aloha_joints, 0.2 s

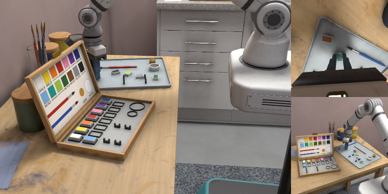R joints -3 49 89 0 42 -43, 662 27 22, 0 0 -100, 72 -69 0, 20. Torso joints 541. Base. Camera 256 1203 562, 16 -87 -46, -98 -18 -1
[-0.046, 0.858, 1.551, -0.001, 0.735, -0.757, 0.18, 0.541, 0.000, 0.000, 0.000]

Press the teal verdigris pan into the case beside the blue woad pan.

[-0.045, 0.858, 1.551, -0.001, 0.735, -0.757, 0.00, 0.541, 0.000, 0.000, 0.000]
